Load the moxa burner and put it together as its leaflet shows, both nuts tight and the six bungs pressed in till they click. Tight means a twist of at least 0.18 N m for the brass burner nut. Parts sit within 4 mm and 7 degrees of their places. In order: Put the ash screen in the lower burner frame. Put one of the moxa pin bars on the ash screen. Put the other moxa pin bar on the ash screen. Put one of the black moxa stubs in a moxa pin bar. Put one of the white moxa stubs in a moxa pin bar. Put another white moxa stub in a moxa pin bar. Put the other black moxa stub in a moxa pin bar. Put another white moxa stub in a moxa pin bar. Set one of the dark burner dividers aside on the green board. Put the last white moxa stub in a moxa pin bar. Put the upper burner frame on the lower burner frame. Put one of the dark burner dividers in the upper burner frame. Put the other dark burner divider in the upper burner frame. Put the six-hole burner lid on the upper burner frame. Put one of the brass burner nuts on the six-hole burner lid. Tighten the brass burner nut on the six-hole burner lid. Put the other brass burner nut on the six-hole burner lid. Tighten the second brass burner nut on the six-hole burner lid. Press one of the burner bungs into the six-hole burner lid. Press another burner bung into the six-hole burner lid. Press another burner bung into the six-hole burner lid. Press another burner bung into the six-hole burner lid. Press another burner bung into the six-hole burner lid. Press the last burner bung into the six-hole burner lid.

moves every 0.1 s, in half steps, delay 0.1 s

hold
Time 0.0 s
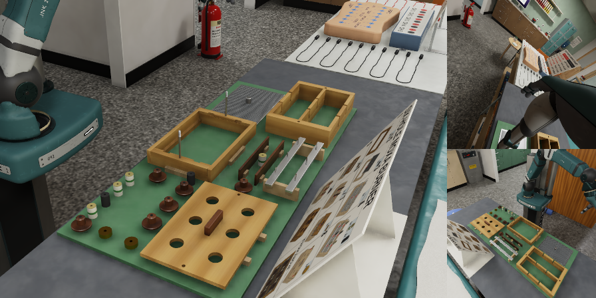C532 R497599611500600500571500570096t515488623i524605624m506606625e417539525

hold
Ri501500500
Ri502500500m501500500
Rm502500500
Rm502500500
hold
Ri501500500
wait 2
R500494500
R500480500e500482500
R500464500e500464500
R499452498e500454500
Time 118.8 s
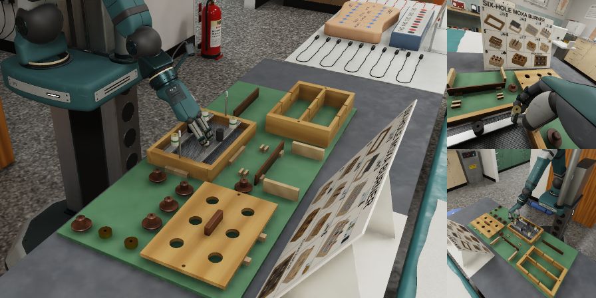C532 R493640492537590521535507407011t514533624i525559626m506559625e414525542

R500514500t502506499
R498516501
R498516501
hold
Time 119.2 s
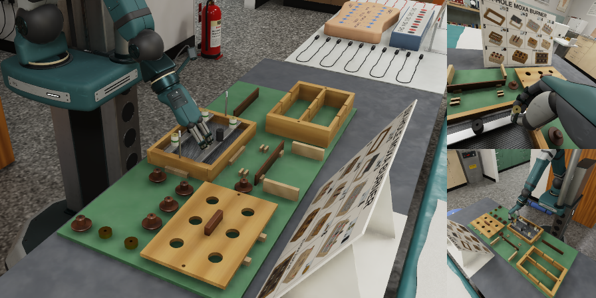C532 R493643492536591522535509407011t515534624i525559626m506559625e416526540

hold
R500500500
hold
R500502500
R500510500
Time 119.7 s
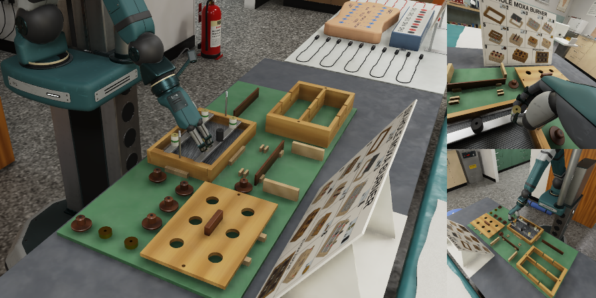C532 R493644491536591522535509407011t515534624i525559626m506559625e417527540

R500516500
R500514500
R498508501t502504499i499496499
Rt501501500i500499500
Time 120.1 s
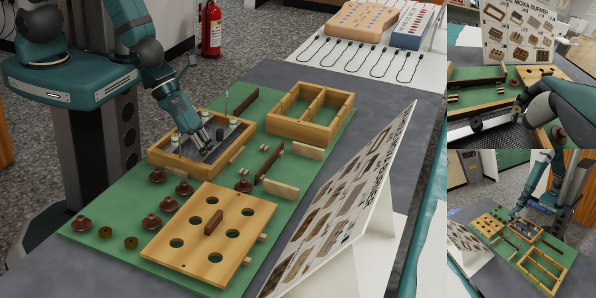C532 R493647491536591522535509407011t515534624i525559626m506559625e418528539

Rt500499500i500501500m500501500
Rt500497500i500503500m500504500
Rt500495500i500505500m500506500
Rt500494500i499507500m500507500
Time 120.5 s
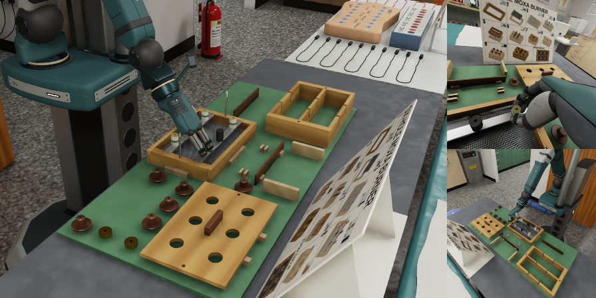C532 R493647492536591522535509407014t515532625i525561626m506560625e419528539

Rt500496500i499504500
hold
hold
hold
R500496500t500495500i500505500m500505500
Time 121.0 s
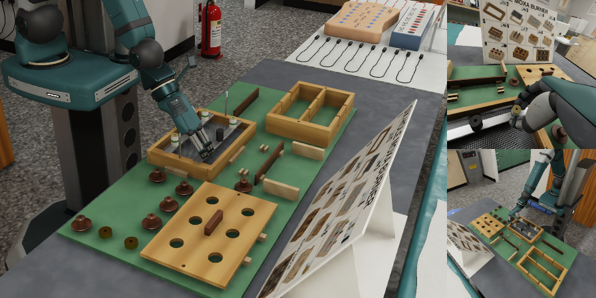C532 R493647492536591522535509407025t515527625i524567626m506567625e419528538

R502480499t500483500i500517500m500517500
R506464500500498500500t500472500i500527500m500523501
R521468501497490503500t501468499i500532499m500529501
R539486498493482506500m500524499
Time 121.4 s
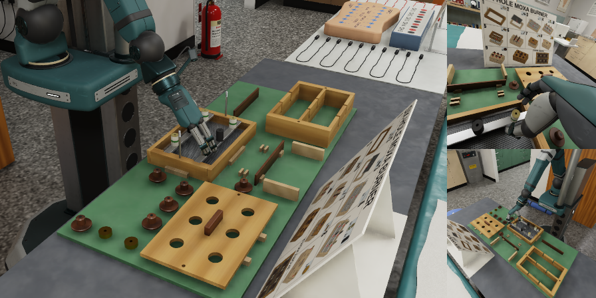C532 R494642492535591522536509407065t515507625i524588626m506585626e417527540

R559496497490476509500t500487498i500511498
R572498498487470512500m500507499
R576498498485466512500
R580498497484466510500
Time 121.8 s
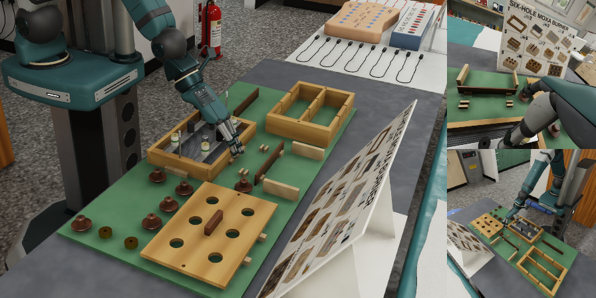C532 R506641491524595520553505416096t515489623i524603625m507605625e422529539

R581498499484468510500
R581498499484468510500
R581500499484468510500
R581500499484468508500
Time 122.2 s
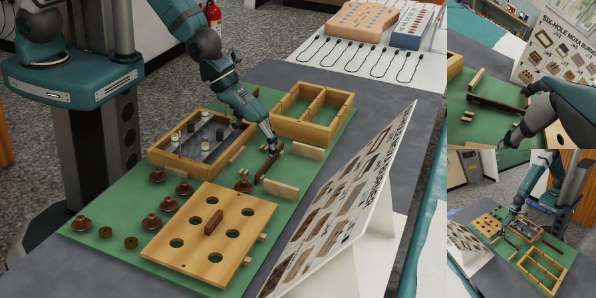C532 R523641490511599513572502431096t515489623i524603625m507606625e432536537

R581498499484468508500
R576498498484470508500
R562500500487476506500
R544500501491482504500
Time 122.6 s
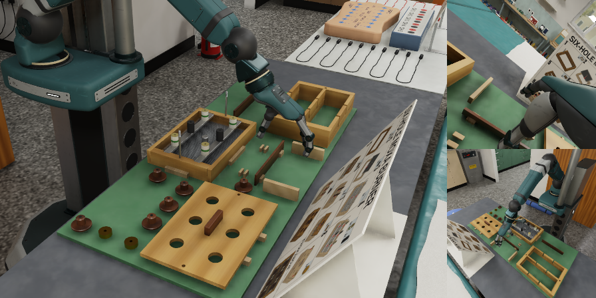C532 R540641489501600503586501450096t515489623i524603625m507606625e442546535

R521498503494490502500
R507500502
hold
hold
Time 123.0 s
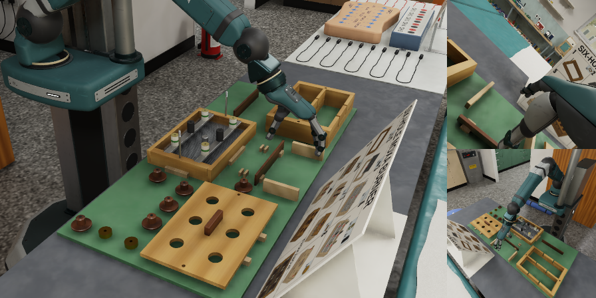C532 R544641489500600500589500455096t515489623i524603625m507606625e445550534

R500498500 B497500500
B488500500
B476500500
B464500500
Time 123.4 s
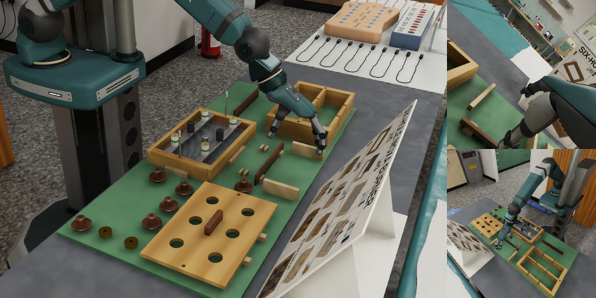C532 R545641491500600500589500455096t515489623i524603625m507606625e446550536

B453500500
B444500500
B439500499
B437500499
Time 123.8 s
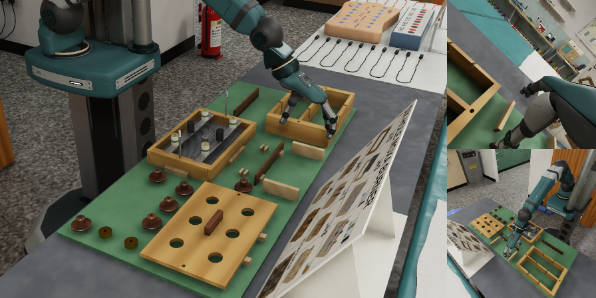C532 R555641511500600500589500455096t515489623i524603625m507606625e455550553

B436500499
B439500500
B445500500
B453500500
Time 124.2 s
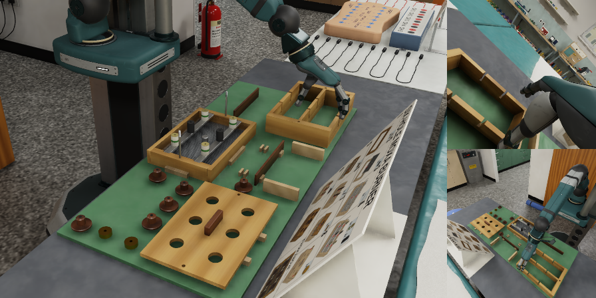C532 R567641535500600500589500455096t515489623i524603625m507606625e467550577

B463500500
B475500500
B487500500
hold
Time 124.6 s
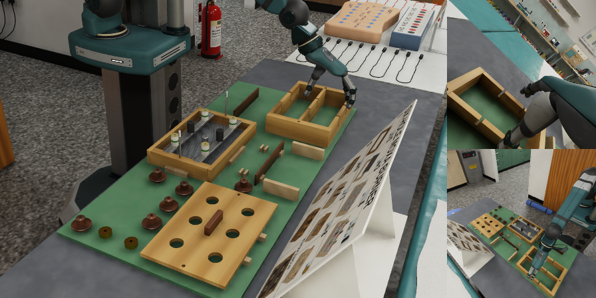C532 R573641547500600500589500455096t515489623i524603625m507606625e474550592

hold
hold
hold
R502510508
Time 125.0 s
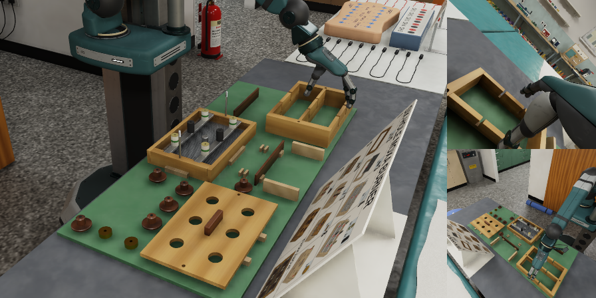C532 R573641547500600500589500455096t515489623i524603625m507606625e475550593

R506518513500498500500
hold
hold
R500500500
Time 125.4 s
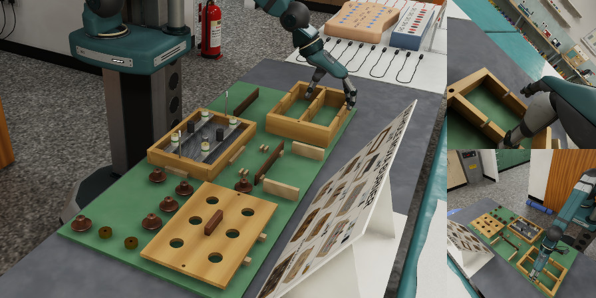C532 R574643549500600500590500456096t515489623i524603625m507606625e476551593

hold
R500504500
R498514501
R498526501
R500532500
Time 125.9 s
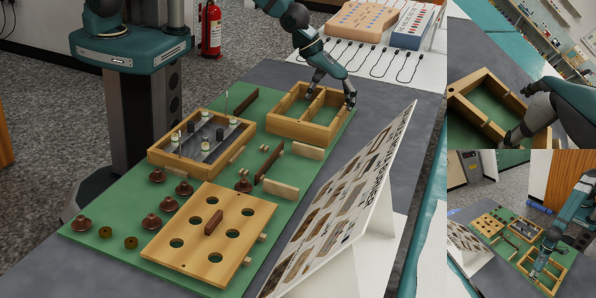C532 R574645549500600500590500456096t515489623i524603625m507606625e476552593

R500532500
R500526500
R500516500
R498508501
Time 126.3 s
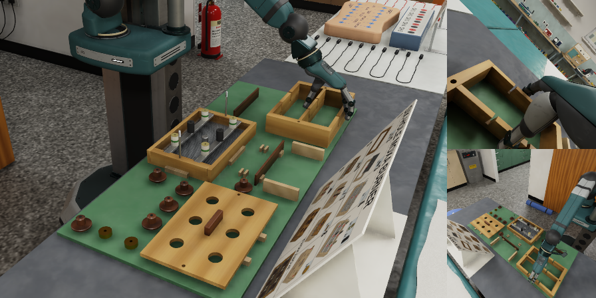C532 R574651549500600500590500456096t515489623i524604625m507606625e478555592

hold
Ri500501500
Rt500509501i500499500m500495500
Ri500499500
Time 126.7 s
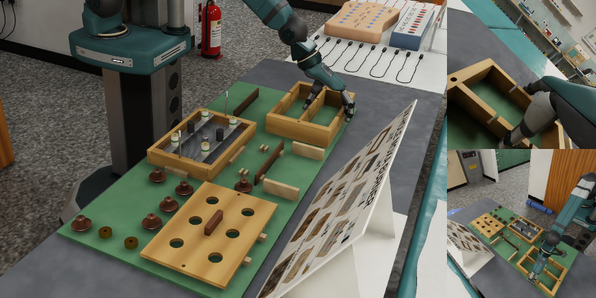C532 R574652549500600500590500456096t515489623i524605624m507606625e478555592

Ri500501500m500495500
Rt500499500m500495500
Rm500495500
Rm500495500
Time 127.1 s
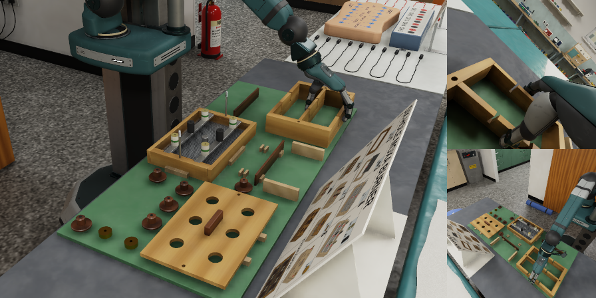C532 R574652549500600500590500456093t515494624i524606624m506599625e478555592

Rt500507501i500495502m500499500
Rt500519502i499489503m500494500
Rt501530501i499484504m500488500
Rt501532500i499484503m500485499
R500496500i499484503m500484499
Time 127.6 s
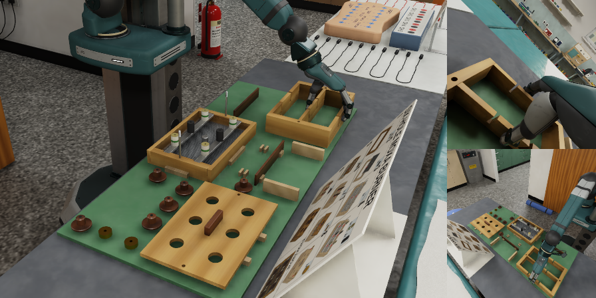C532 R574652549500600500590500456087t515498625i524602625m506597625e478555592

R500476500
R496448501t501531499
R489420505
R478406510
